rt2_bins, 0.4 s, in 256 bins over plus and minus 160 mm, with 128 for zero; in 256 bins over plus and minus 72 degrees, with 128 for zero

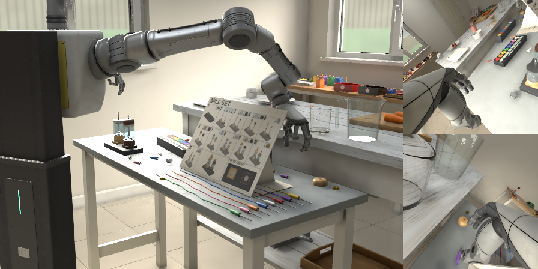R 391 -746 120, 0 1 -100, -48 -88 -1, 61, tips 12 12 134, 26 89 136, 7 89 135, -11 44 71. L 701 233 222, -3 -1 -100, -53 84 0, 61, tips 12 -12 134, 25 -89 135, 7 -89 135, -11 -44 71. Base. Camera -1281 -1116 529, 89 39 -22, 40 -92 0

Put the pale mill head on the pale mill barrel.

0 89 64 97 128 129 145 105 128 128 128 128 128 128 128 128 128 128 128 128 128 128 128 128 128 128 106 128 128 128 128 128 128 128 128 128 128 128 128 128 128 128
